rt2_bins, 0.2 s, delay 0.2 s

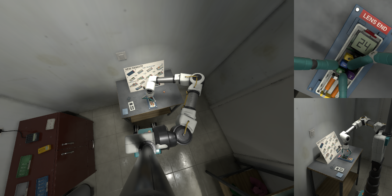R 430 -94 26, 0 0 -100, 13 -99 0, 17, tips 0 -15 167, 13 7 167, -13 7 167. Base. Camera 49 -14 1069, 36 -5 -93, -14 -99 0

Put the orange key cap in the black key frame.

0 128 127 129 128 128 128 231 128 128 128 128 128 128 128 128 128 128 128 128
